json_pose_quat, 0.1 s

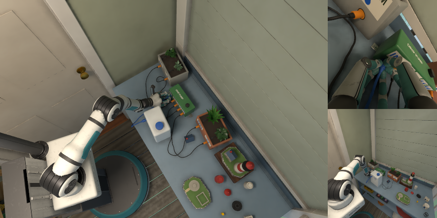R 664 392 33, 85 17 -49, 14 -99 -10, 10, tips 0 -13 146, 15 -4 145, 8 10 146, -7 12 146, -13 -3 145. Base. Camera 506 -165 1474, 7 32 -95, 95 -32 -4
{"arm": {"position": [0.664, 0.392, 0.033], "rotation": [0.076, -0.863, -0.034, -0.498], "gripper": 0.010, "thumb": [0.000, -0.013, 0.146], "index": [0.015, -0.004, 0.145], "middle": [0.008, 0.010, 0.146], "ring": [-0.007, 0.012, 0.146], "little": [-0.013, -0.003, 0.145]}, "base": [0.000, 0.000, 0.000]}

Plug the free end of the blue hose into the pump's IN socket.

{"arm": {"position": [0.665, 0.393, 0.033], "rotation": [0.077, -0.864, -0.033, -0.497], "gripper": 0.019, "thumb": [0.000, 0.012, 0.128], "index": [-0.017, 0.006, 0.120], "middle": [-0.012, -0.017, 0.119], "ring": [0.012, -0.017, 0.119], "little": [0.019, 0.005, 0.120]}}
